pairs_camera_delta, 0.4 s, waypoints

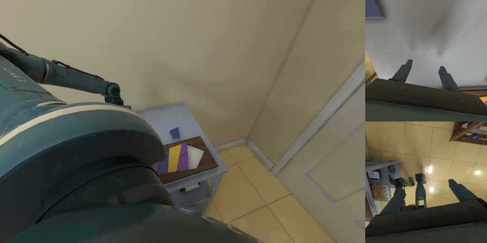R 393 230 46, 0 76 64, 62 51 -60, 110. L -290 34 646, 0 77 64, 100 -3 3, 68. Base. Head 52 40. Camera 502, 0 -77 -64

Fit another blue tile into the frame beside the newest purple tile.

R: position x=+0 y=+0 z=+0 | L: position x=-145 y=-40 z=+62 rotation rx=+0.2 ry=-19.7 rz=-16.0 | base forward=+0 left=+0 turn_left=+0.0
